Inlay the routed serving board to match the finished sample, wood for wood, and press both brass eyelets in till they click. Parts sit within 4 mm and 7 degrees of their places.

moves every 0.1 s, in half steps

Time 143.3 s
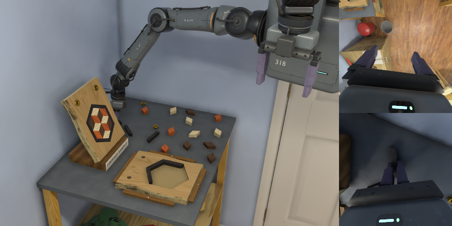C530 R439743648483598497483500599014e496613635 L565594444500600500583500444094e631536486

R514448473500504500500
R535440450500508500500
R567452442501508498500
R595470446501510498500
R607488447500510500500e523456523
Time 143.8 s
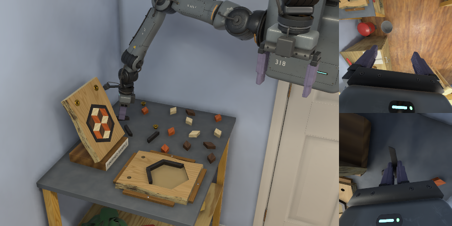C530 R453730636482598499490499600014e500594641 L565594444500600500583500444094e631536486

R607496447498510499500
R595500429499512498500
R579502414501514498500
R559502396500512500500
R546500390500512500500
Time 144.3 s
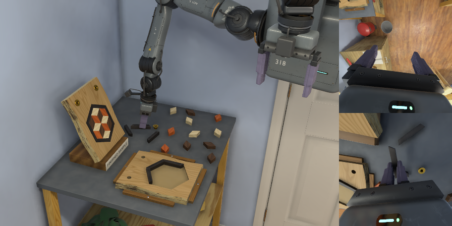C530 R476730615482598500501500600014e502592643 L565594444500600500583500444094e631536485

R535500385500514500500
R531502384501514498500
R530502382501512498500
R530500382500512500500
R529500384500514500500
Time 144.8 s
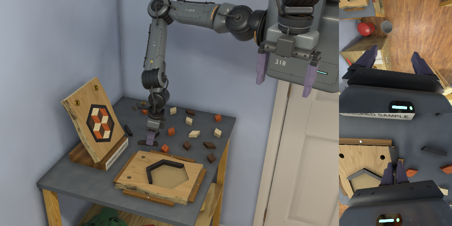C530 R486730583483598502514500599014e495607634 L565594444500600500583500444094e631536485

R529500385500514500500
R529500384500512500500
R529500384500512500500e478570404
R529500384500514500500
R528500389502512501500
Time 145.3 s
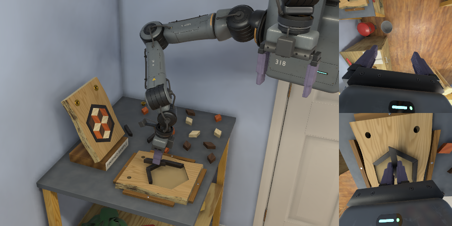C530 R494730551483599504526501596014e489626611 L565594444500600500583500444094e630536485

R525502405502510501500
R520500423500510500500
R515500448
R509500469500502500500e498500464
R502500486e495490480
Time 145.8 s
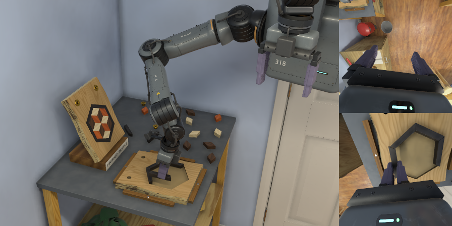C530 R499730532484598506533500594014e489634592 L565594444500600500583500444094e631536485

Re496490493
hold
hold
R502500501500502500500
hold
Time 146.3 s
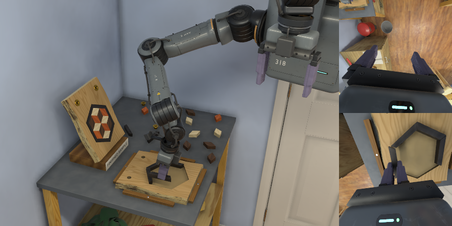C530 R499730532484598506533500594014e488633591 L565594444500600500583500444094e631536485

R500500500
hold
hold
R502506501
R502514499
R504520499500498500500
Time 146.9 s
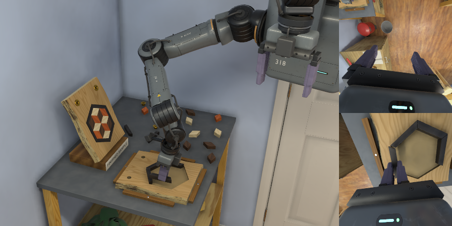C530 R499732532484598506534500594014e489634591 L565594444500600500583500444094e631536485

R504522499
R504522499
R502520499
R500514500
R500510500
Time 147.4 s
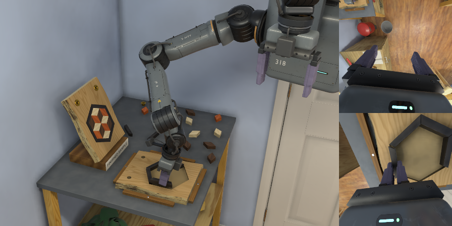C530 R500737531484598506533500594014e490636590 L565594444500600500583500444094e631536485

R498508501
R496506505
R496508505
R499510502
R501512498
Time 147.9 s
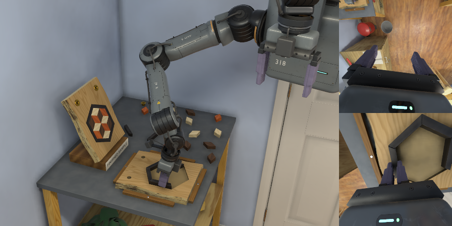C530 R499739532484598506533500594014e490637590 L565594444500600500583500444094e631536485

R499510498500500500510
R498506499500500500506
hold
hold
hold
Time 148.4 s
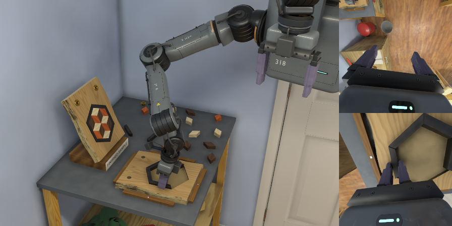C530 R499740532484598506533500594020e490638590 L565594444500600500583500444094e631536485

hold
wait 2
R496486505500502500500
R495470517500504500500
R497466553500510500500
R505474591500518500508
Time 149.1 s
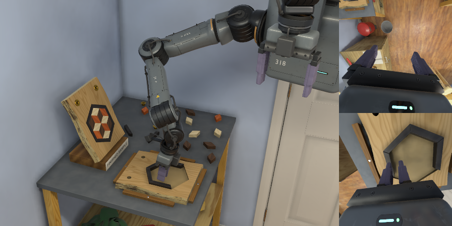C530 R498735540484598507538500592020e489634595 L565594444500600500583500444094e631536485

R516486617499522498500
R525496622497522495500
R529500625496522493500
R527500624496524493500
R521500624496524493500
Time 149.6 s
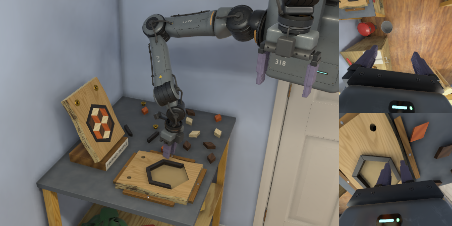C530 R505734574490599507558500582028e491620623 L565594444500600500583500444094e631536485

R512500624495524495500
R488500623495526495500
R461500616495528495500
R433500602495526495500
R414500590495524495500e519458526
